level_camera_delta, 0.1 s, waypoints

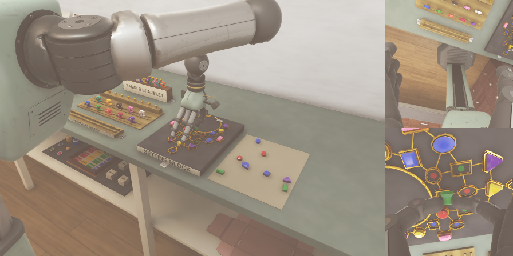R 0 531 858, -4 100 -5, -61 -6 -79, 11, tips 0 -16 129, 23 91 138, 0 12 130, -23 89 139. L -374 94 1040, 0 100 0, 94 0 -33, 126, tips 0 76 145, 23 -74 147, 0 -74 147, -23 -74 147. Base. Camera 589, -1 53 85, 100 1 0

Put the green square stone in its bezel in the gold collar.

R493516513500491499489t500502499i500503497m500497499r500500500 L500501499500500500500 B501499501
